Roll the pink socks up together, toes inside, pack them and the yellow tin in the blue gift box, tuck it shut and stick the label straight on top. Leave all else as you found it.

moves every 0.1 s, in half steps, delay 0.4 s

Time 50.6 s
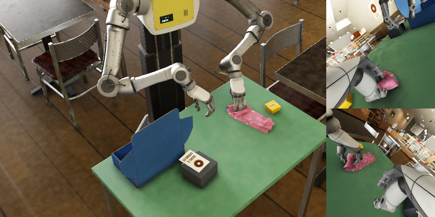C544 R525857614500600500590500456036t514525634i525577635m507577635r489577631e415822627 L567881642502598482486518597023t515469634i525430636m507429635r489432632e612824748

L501508503506500501500t501493499i500508499m500502500r500506500
L501508503508500502500i500508499m500499500r500506500
L501508503t501494500i499503500r500506500
L505496498512494503500t501493498i499506498m499501500r500502499
L512474493522484510500t502479493i497513495m499506499r500503498
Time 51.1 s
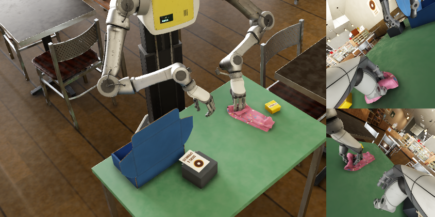C544 R525857614500600500590500456036t514525634i525577635m507577635r489577631e415822627 L568881641502599486486514598014t516465635i526435636m507434635r489439632e613823745

L518460484528476515500t504467485i496520491m499510497r500504498e525472441
L521456479530474516500t504466484i496520491m500510496r500506498e524468434
L523462475528474515500t504469485e519472436
L523472475528474515500t504469485
L524482474528474515500t504469485m500506498r500501500
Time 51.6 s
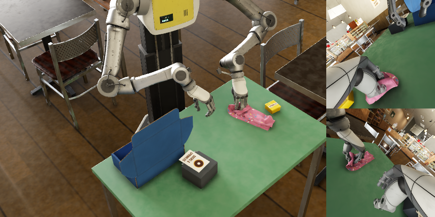C544 R525857614500600500590500456036t514525634i525577635m507577635r489577631e415822627 L570877640496600499477500597004t517459634i524440635m506437634r489442631e616819738

L527486471530476516500t504468485
L530492470528474515500t504468484
L530496470528474515500t504468484i503521491m500507497r500501499
L529504472528474515500t504468484r500502499
L530510470526476515500t504468484
